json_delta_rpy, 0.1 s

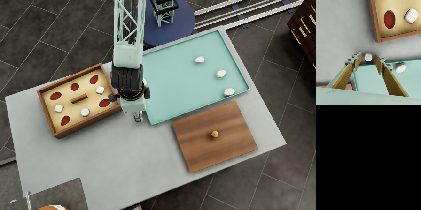R 844 -446 32, 0 0 -100, -97 26 0, 55. Camera 1200 -471 1083, -31 10 -94, 35 94 -2

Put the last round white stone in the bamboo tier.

{"arm": {"position": {"x": -0.2, "y": 0.0, "z": -0.5}, "rotation": {"roll": 0.1, "pitch": 0.2, "yaw": 0.0}, "grip": 0.17}}
